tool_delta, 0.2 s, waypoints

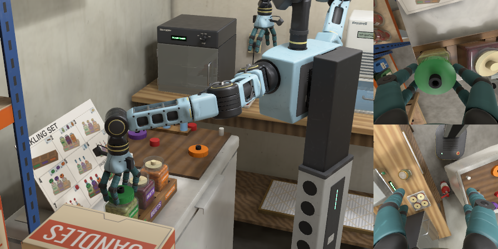R 322 547 2114, 0 100 0, -68 0 -73, 112, tips 19 -66 131, 19 66 131, -19 66 131, -19 -66 131. L -190 765 1277, 0 100 0, 55 0 84, 63, tips 19 39 131, 19 -40 131, -19 -40 131, -19 39 131. Base. Camera 905, 0 40 92, 100 0 0

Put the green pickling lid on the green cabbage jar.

R499501500 L501500502500500525510t500506500i500494500m500494500r500506500 B500500500
